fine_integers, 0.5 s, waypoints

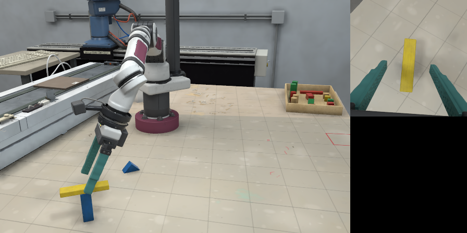R 451 -406 857, -10 -44 -89, -98 22 0, 80. Camera 1166 -586 1258, -82 47 -34, 50 86 -2
45071,-40620,85719,17170,-21461,4087,7982

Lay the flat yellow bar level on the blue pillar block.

45427,-39209,92519,17136,-21438,4150,7982
